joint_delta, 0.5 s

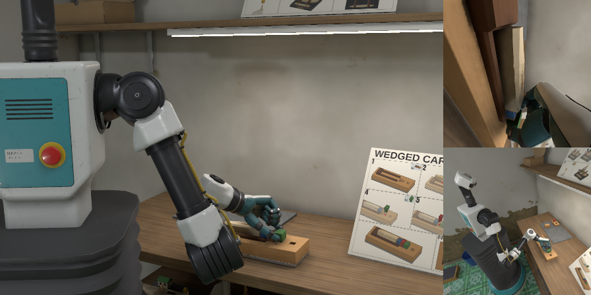R joints -17 25 112 -37 -85 20, 282 -492 862, -36 -70 -62, 89 -46 0, 16, tips 16 25 124, 15 67 125, 6 45 63, -10 43 56, -22 42 51. Torso joints 363. Base. Camera -1010 -322 1374, 98 -2 -21, -2 -100 -2

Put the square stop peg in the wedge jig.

R500496492496507504486t500504500i501496500m500500500r500500500l500500500 B500500500
